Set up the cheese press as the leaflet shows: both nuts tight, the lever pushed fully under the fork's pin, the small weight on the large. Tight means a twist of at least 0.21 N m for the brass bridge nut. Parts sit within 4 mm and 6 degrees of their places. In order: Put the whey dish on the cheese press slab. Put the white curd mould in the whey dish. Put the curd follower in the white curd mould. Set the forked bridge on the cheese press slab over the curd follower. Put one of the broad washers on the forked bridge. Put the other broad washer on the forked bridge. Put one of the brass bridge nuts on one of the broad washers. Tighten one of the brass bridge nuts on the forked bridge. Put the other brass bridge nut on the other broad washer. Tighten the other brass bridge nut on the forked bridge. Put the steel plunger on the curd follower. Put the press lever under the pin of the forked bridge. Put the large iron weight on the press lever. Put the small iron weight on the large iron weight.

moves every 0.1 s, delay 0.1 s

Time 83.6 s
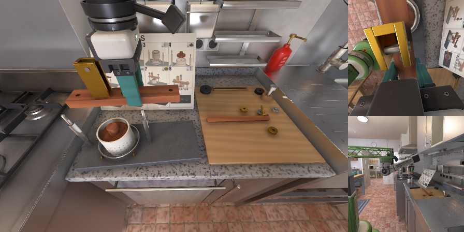C548 R473546308501600500491500600042e555495304 E486548

R465516501e467510503
R480520501e482512503
R491518500e493511503
R498510501e500506502
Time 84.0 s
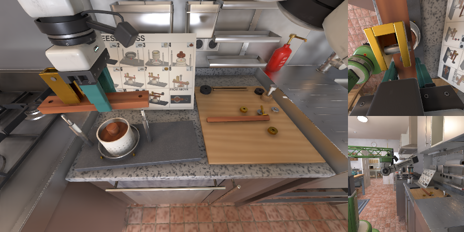C548 R460552307501600500490500600042e545499305 E486548

R500503500
hold
hold
R501502500
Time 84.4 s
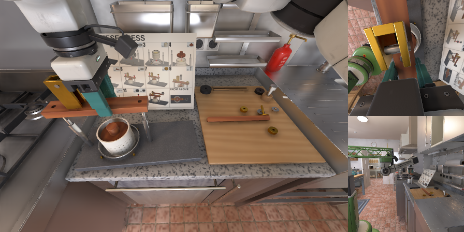C548 R459554308500600500490500600042e545500305 E486548

R501505500500499501500
R501507500
R500508500
R500509500
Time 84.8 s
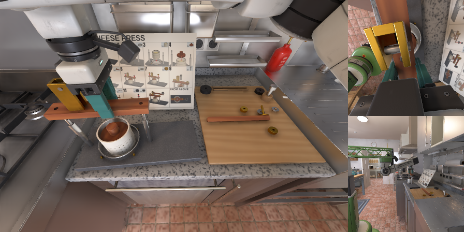C548 R460557308500600500489500599042e546502306 E486548

R500509500
R500505500
hold
hold
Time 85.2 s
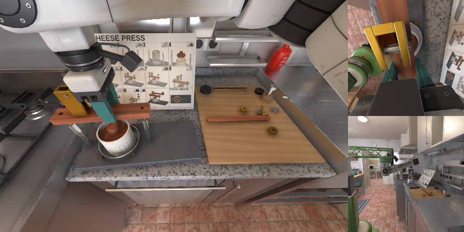C548 R460561308500600500490500599042e546504306 E486548

hold
hold
hold
R500498499
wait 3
R500500500
R500501500
R500503499
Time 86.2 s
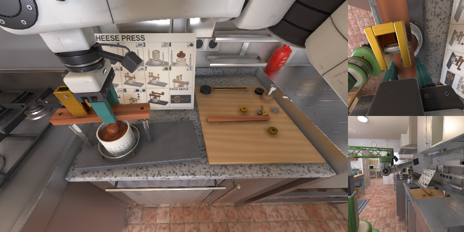C548 R460561308500600500489500599042e546504306 E486548

R500503499
R500505500
R500507500
R500509500e498501500
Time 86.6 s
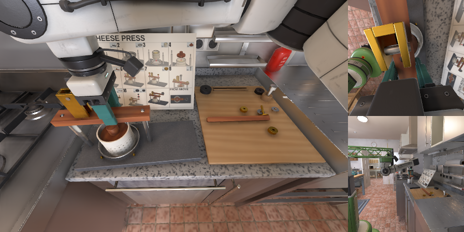C548 R459563307499600500489500599042e546506307 E486548

R500509500500501499500
hold
hold
hold
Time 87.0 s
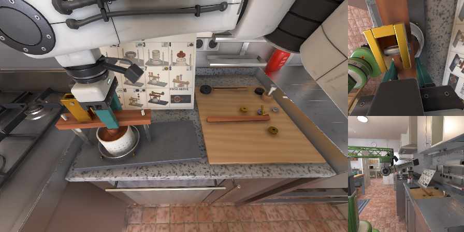C548 R460566308500600500490500600042e546506307 E486548

R500500499500500501512
hold
hold
hold
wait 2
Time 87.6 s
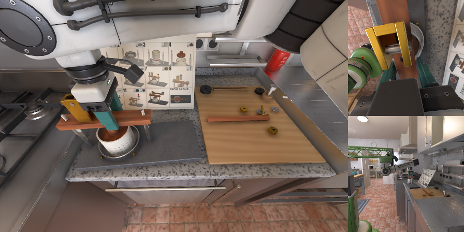C548 R459566307500600500490499600054e546506307 E486548

hold
hold
R500491500
R502481501
R507467502499502500500
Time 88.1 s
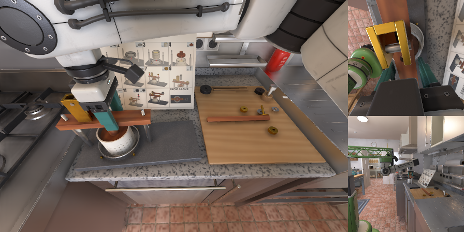C548 R459564307499600500490500600054e546504306 E486548

R514458504499505499470e511478494
R526461508498509499500e522476493
R537472512497513499500e533482494
R547487515495516499500e542491495
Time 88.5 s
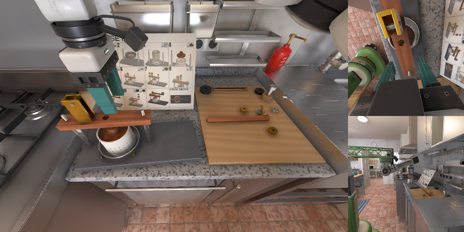C548 R468549310500600498500502600054e555496304 E486548

R551498516495518499500
R553506517495519499500
R554511517496519498500e545504493
R554513516496519497500e542503490
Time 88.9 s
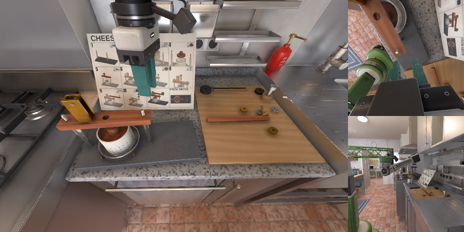C548 R489549317499600491526508596024e575497302 E486548

R553513516495518497500e539504489
R552513516495518497500e538506488
R552512516496518497500e535505487
R553512516496518497500e532505487
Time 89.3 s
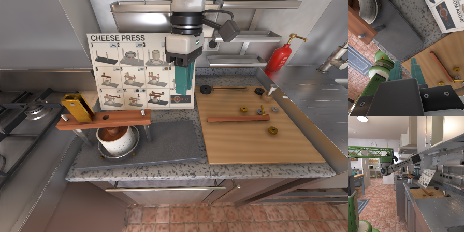C548 R511554324500599485551513585024e591499297 E486548

R553512517496518496500e529505487
R553512517496519496500e526505487
R553513517495518495500e522505488
R553512517495518495500e519505489
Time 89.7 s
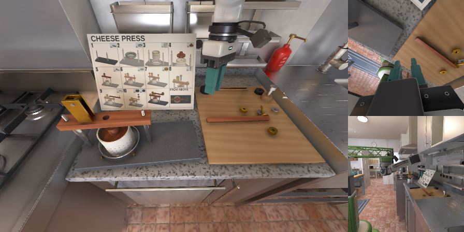C548 R534560332500598479573514567024e603501292 E486548

R552512516496518495500e517505490
R553513516496518495500e515506491
R553512517496518494500e512506493
R553512517496518494500e509507496
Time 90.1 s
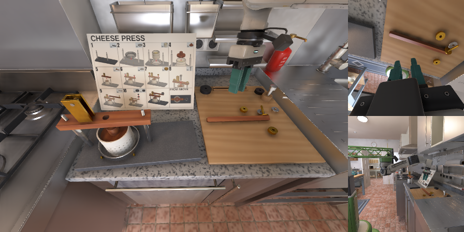C548 R556565339501596472589513544024e609504288 E486548

R552512516496517494500e506507498
R552514516496517493500e503509500
R550515516496517493500e500511503
R544522514497514494500e499516506
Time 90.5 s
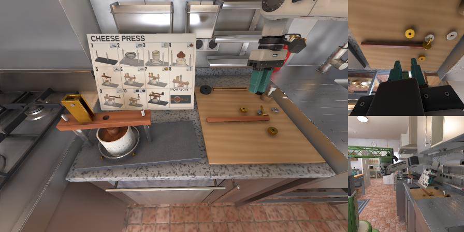C548 R578571346501594465598506519024e611508288 E486548

R535528511498511495500e499519506
R521528506499507497500e499516506
R509521503e500511503
R502511501500500499500e500507501
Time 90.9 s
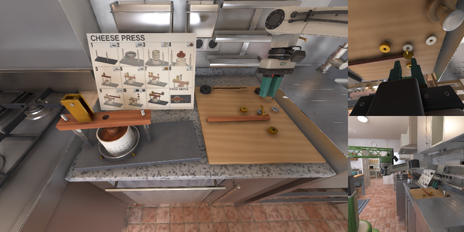C548 R591581350501593462600501505024e611514290 E486548

hold
R499500500
hold
R499501500
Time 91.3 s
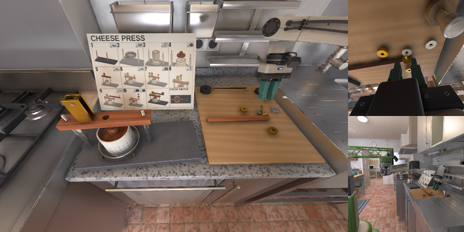C548 R591583351502593462600500505024e610515290 E486548

R499507497
R500513494
R501517493501500500500
R500518493
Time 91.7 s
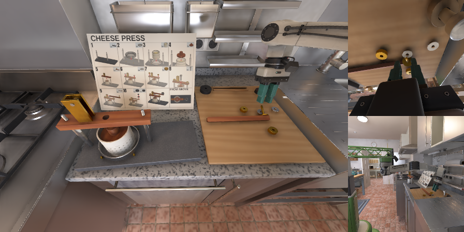C548 R591588349502593463600500505024e612518289 E486548

R500517493
R500513494
R500507497
hold
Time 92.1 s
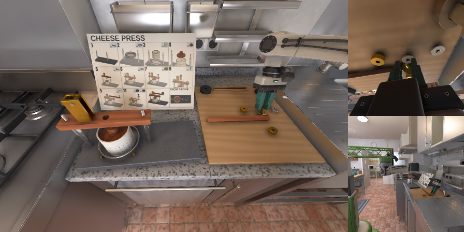C548 R591594347502593463600500505024e614520288 E486548

hold
R500500499500500500476
hold
hold
R501499500
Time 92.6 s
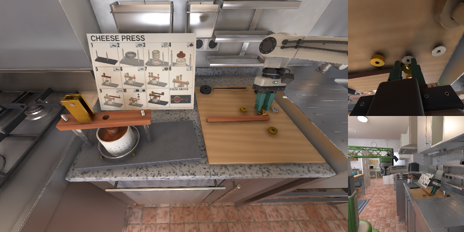C548 R591594346502593463600500505018e615520288 E486548

hold
R500499500
hold
hold
R500499500502500500500
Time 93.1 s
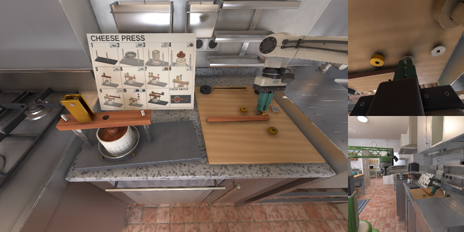C548 R591594346502593463600500505007e615520288 E486548

R499497499506500500500e508491492
R500495498511500500500
R500493496515500501500
R501492496518500501500
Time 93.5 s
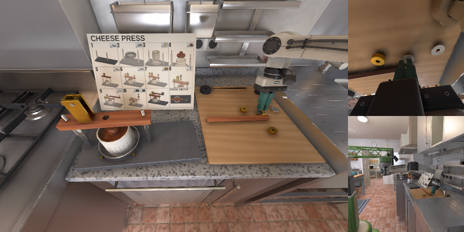C548 R591593346502597474600499505007e621516281 E486548

R500492495519500501500
R500493495519500501500e523490467
R500495494518500502500e522493466
R500495493518500502500
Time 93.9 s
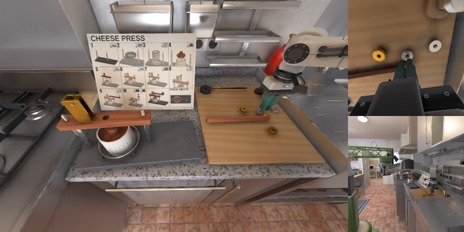C548 R591590344501600501600499505007e631512267 E486548

R500495493519500501500
R500496493519500501500
R501496493519499501500
R501497493518499501500e517514464
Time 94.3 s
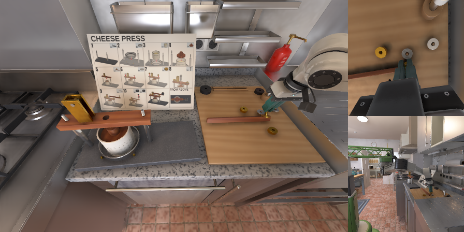C548 R591588341499596528600499505007e640515252 E486548

R500498493518500501500e514519467
R500498493519500501500
R500498492519500501500
R500498493516500501500
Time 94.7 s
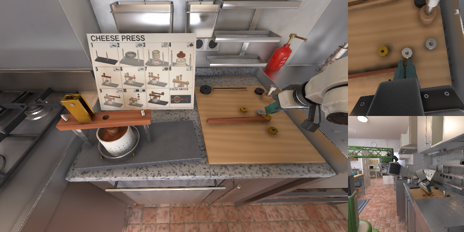C548 R592587338498585553600499505007e645526238 E486548

R500499495513500501500
R500501497508500501500
R500502499504500500500
R500501500
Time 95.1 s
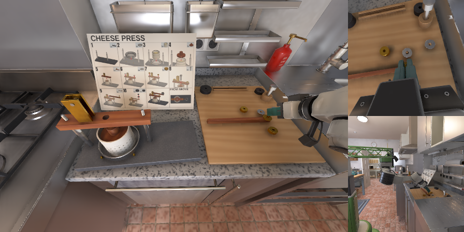C548 R592587336497575566600500505007e646537231 E486548

hold
hold
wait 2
R500500500500499500537
hold
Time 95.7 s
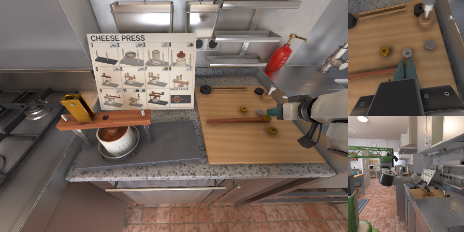C548 R592587336497575567600500505007e647537230 E486548

R500500500500500500500
hold
hold
hold
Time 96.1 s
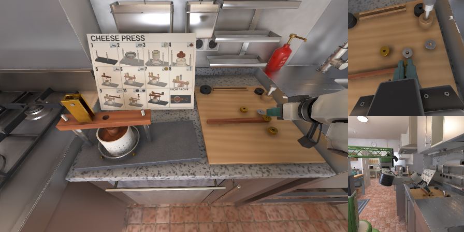C548 R592588336497575567600500505017e647537230 E486548

hold
hold
hold
hold
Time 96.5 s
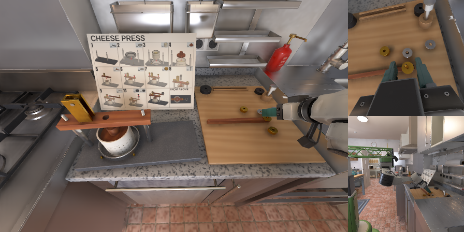C548 R592588336497575567600500505044e647537230 E486548

hold
R500499501498500500500
R500498503495499499500
R501497505490499499500
R501497507485499499500e493454530
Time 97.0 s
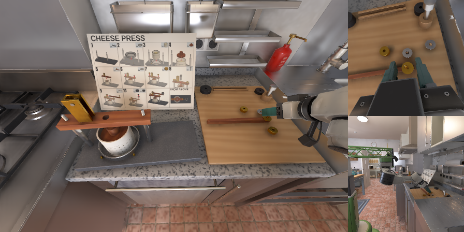C548 R592587337497578563600499506044e646531235 E486548

R500497508483498499500e488450535
R500497509482498499500
R501498509482498499500
R501500509482498498500
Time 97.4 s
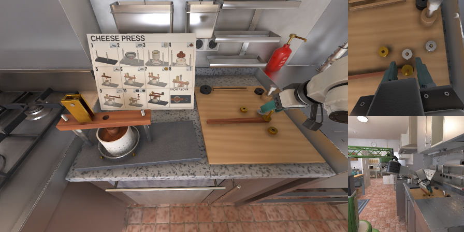C548 R592586341497591542600499508044e640513249 E486548

R500502508482498498500
R500504508482498499500
R500505508482498499500
R500506507484498498500
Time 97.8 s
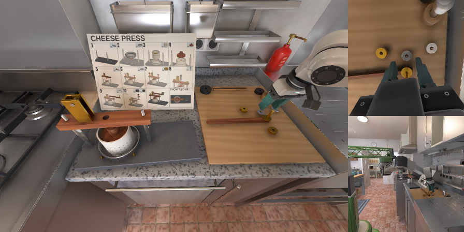C548 R592588344498599517599500512044e633508263 E486548

R500505505488499499500e484500525
R501504503492500499500
R501502501496500499500
R500500500
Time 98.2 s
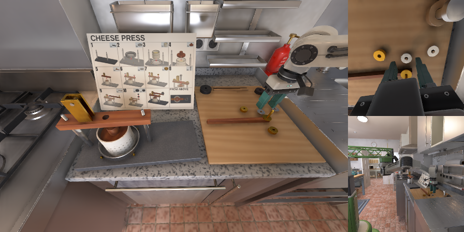C548 R592589346500600501599500513044e628508271 E486548

hold
hold
R500504500
R500508500
R500514500
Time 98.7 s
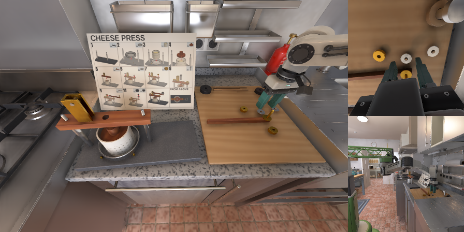C548 R592590346500600500599500513044e628510271 E486548

R500517500
R500516500
R500511500
R500506500
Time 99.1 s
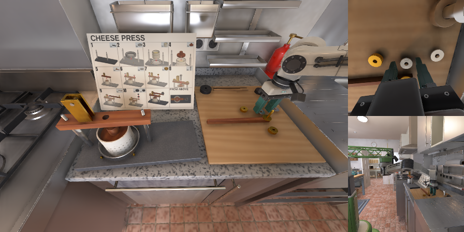C548 R592597346500600500599500513044e628514272 E486548

hold
hold
R500499499500500500475
hold
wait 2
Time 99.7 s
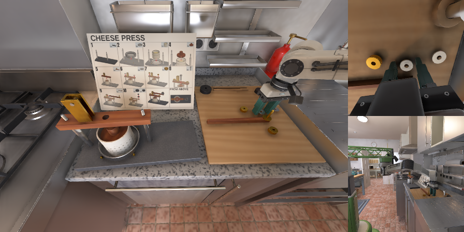C548 R592598346500600500599500513044e628514272 E486548

hold
hold
hold
hold
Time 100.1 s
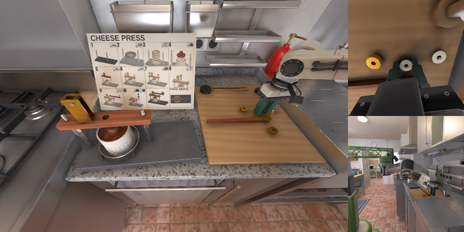C548 R592598346500600500599500513029e628514272 E486548

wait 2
R500492500
R498481500e498487499
R492467498500498500500e497479497
R483459496500496500500e495475497
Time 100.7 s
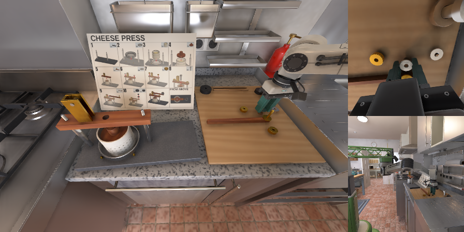C548 R591591346500600501599500514029e628509271 E486548

R471459492500494500500e492474499
R460465490499492501500e489477504
R453473488499490501500e491492508
R450479487500490500500e491502512
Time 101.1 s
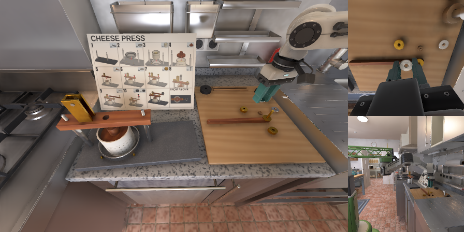C548 R576576342500600500597500525029e624501272 E486548

R449482487500490500500e487499515
R448482487500490500500e482492517
R448482488500489500500e482499519
R448483487500489500500e481506522
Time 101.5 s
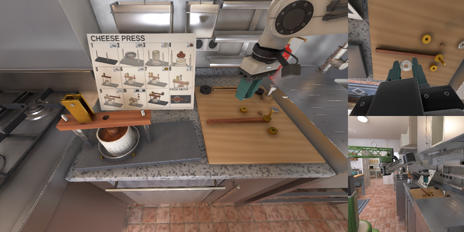C548 R554568336500600501592499540029e618500279 E486548

R448483487499490501500e478502522
R448482487500490501500e473493521
R448483487500489500500e470493521
R448483487500489500500e470505524
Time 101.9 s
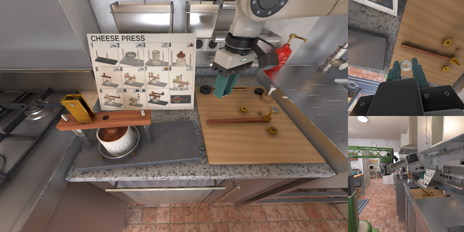C548 R532561331500600500585500553029e607499288 E486548

R448482488500490500500e467506524
R449482487500490500500e463498521
R448482487500489500500e460491518
R448483487500489500500e458491516
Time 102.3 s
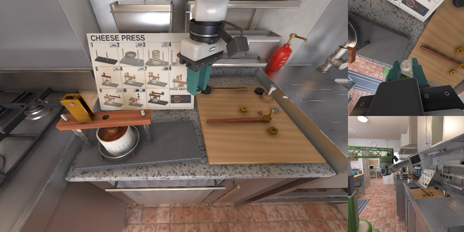C548 R510553325500600500575500566029e591499297 E486548

R448483487500490500500e457490513
R449483487500490500500e455492511
R449482488500489501500e454492509
R448482487500489501500
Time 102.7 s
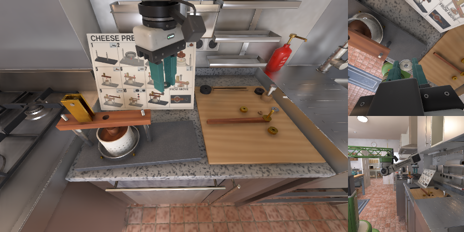C548 R488546320500600500564500577029e572495302 E486548

R448482487500490500500
R448483487500490500500
R448483487500489500500e449494498
R448482487501489501500e449493494
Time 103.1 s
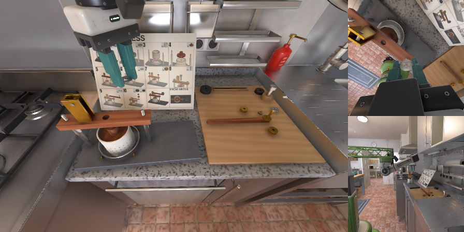C548 R466539314500600500551500586029e550493303 E486548

R448483487501490500500e448496492
R449486487500490500500e447499490
R448493487500489500500e447503487
R450502488500490501500e450509487
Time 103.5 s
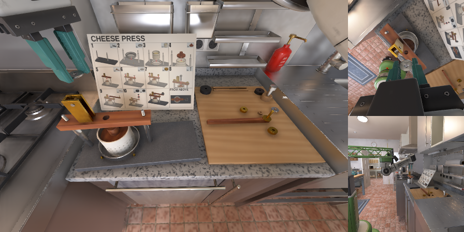C548 R444533308500600500537500593029e527492298 E486548

R458516490501492501500e460514491
R468529492501493501500e472516495
R480541495
R490546498500498500500
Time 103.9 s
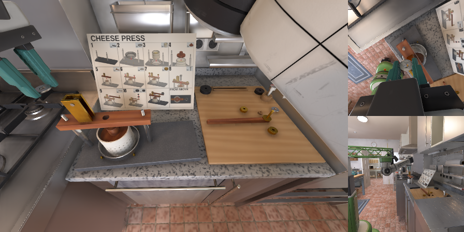C548 R430544304500600501528499596029e514499295 E486548

R497538500
R500525500
R501512500
hold
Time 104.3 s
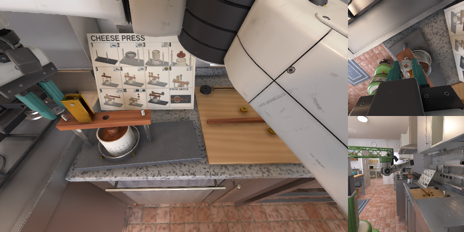C548 R429556304500600500527500596029e514506298 E486548

hold
hold
R501502499
R501506499
R501509499e503500501
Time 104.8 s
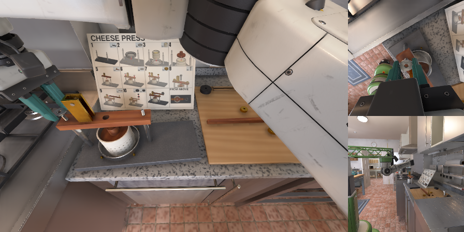C548 R429558304500600500527500596029e515507298 E486548

R500509500500500501500e502502502
R500509500e502504502
R500512499
R500506499
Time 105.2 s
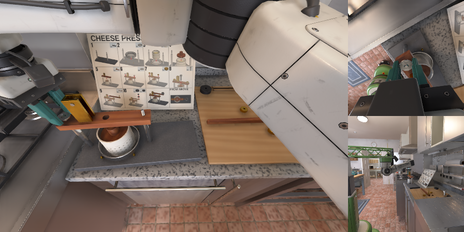C548 R429562304499600501527500596029e515508299 E486548

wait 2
R501500500500500500510
R501500500500500500506
hold
R500499499
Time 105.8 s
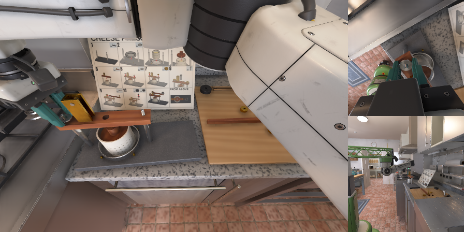C548 R429562304499600501527500596033e515508299 E486548

hold
hold
hold
hold
R500491500
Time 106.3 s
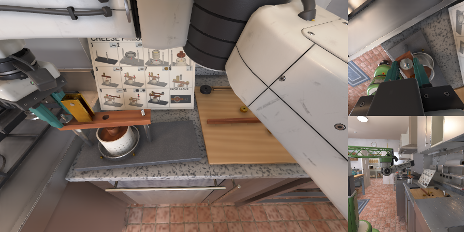C548 R429562304499600500527500596035e515508299 E486548

R500480500500500500509
R500464500
R502453500e497475491
R508448501e503472492
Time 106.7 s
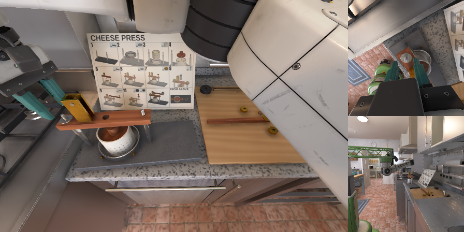C548 R429549304499600500527500596044e515502297 E486548

R516451503500501500500e510474495
R530463508500503500500e524479503
R541476510500503500500e537485509
R550492512500503499500e548490512
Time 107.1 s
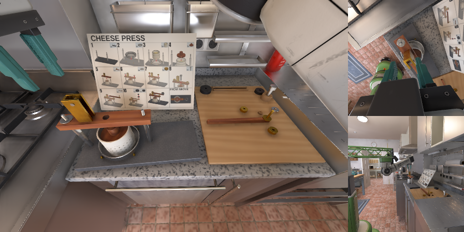C548 R441533307499600501530500595044e525493297 E486548

R553503513500504499500
R554510513499504500500
R554514513499504500500e555505509
R554515513500504500500e554505505
